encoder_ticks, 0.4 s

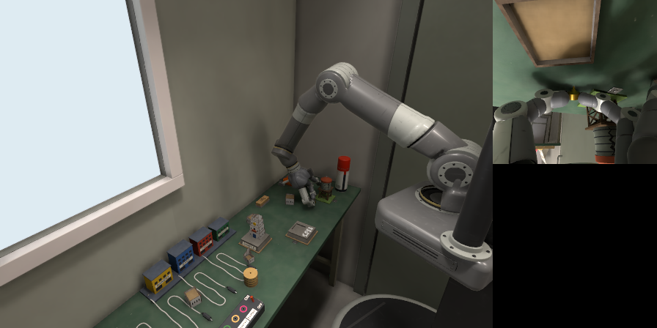R joints -24 55 -14 93 -25 69 47, 533 39 681, -34 -37 -87, 68 -73 5, 13, tips 0 -21 158, 30 122 159, 0 15 160, -30 117 163. Torso joints 646. Camera -240 778 1361, 80 -42 -42, -48 -87 -5
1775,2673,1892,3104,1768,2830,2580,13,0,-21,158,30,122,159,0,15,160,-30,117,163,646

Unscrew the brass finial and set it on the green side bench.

1779,2622,1908,3171,1799,2735,2597,0,0,-16,155,30,111,168,0,8,156,-30,110,169,646
